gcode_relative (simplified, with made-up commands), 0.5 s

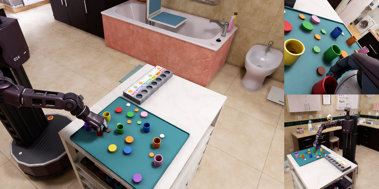R 673 -212 41, 0 0 -100, 99 16 0, 32, tips 13 16 104, 20 61 105, 5 61 106, -8 34 56, -18 33 50. Base. Camera 1040 -745 823, -21 71 -67, 96 30 1

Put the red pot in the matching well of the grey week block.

G91 G1 X0.4 Y2.5 Z23.4 A0.0 B0.1 C-1.0 S14.1
M100 (thumb) 0.9 11.7 -2.7
M100 (index) 0.2 -4.4 -1.7
M100 (middle) 0.0 -5.8 -2.7
M100 (ring) 0.1 -0.8 -2.6
M100 (little) 0.8 0.0 -1.9
